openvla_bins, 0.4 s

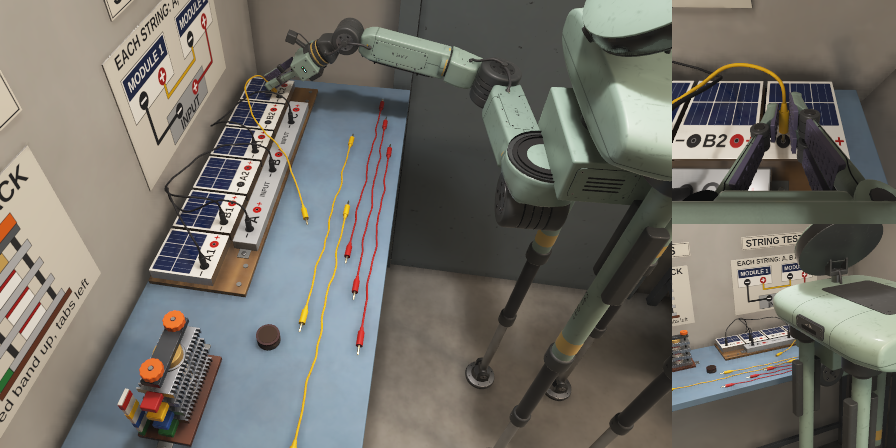R -167 -375 1334, -80 29 53, 17 -73 66, 11. Camera 806, -1 -68 -74

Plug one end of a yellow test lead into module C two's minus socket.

134 127 126 125 140 116 4
